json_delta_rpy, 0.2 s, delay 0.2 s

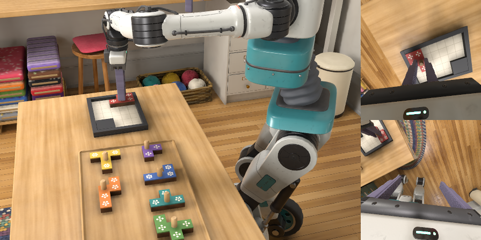R 358 -104 291, 0 0 -100, 0 -100 0, 128. L 523 176 46, 0 0 -100, -37 93 0, 23. Base. Camera -88 1368 767, 27 -80 -53, -95 -32 0

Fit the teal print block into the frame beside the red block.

{"left": {"position": {"x": -16.7, "y": 22.2, "z": 11.6}, "rotation": {"roll": 0.0, "pitch": -0.2, "yaw": 1.7}, "grip": 0.31}}
